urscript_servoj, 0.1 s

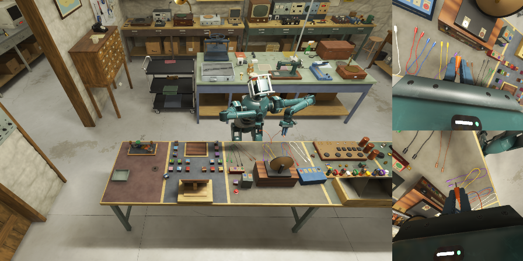R joints 121 37 -90 122 -62 83 -153, 326 -71 1123, 7 16 -98, -85 53 3, 11. L joints 133 42 -107 115 -75 71 73, 443 113 1153, 40 -18 -90, 0 -98 19, 11. Torso joints 393. Base. Camera 1583 -861 2500, -70 11 -71, 17 99 -2
servoj([2.1205, 0.6526, -1.5733, 2.1264, -1.0763, 1.4505, -2.6672]) # right
rq_move(228) # right
servoj([2.3291, 0.7301, -1.8676, 2.0002, -1.3026, 1.2421, 1.2803]) # left
rq_move(228) # left
set_torso([0.393])
set_base([0.000, 0.000, 0.0000])

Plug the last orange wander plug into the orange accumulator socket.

servoj([2.1213, 0.6533, -1.5726, 2.1279, -1.0759, 1.4504, -2.6660]) # right
rq_move(255) # right
servoj([2.3303, 0.7305, -1.8671, 2.0019, -1.3026, 1.2423, 1.2817]) # left
rq_move(255) # left
set_base([0.008, 0.003, -0.0205])
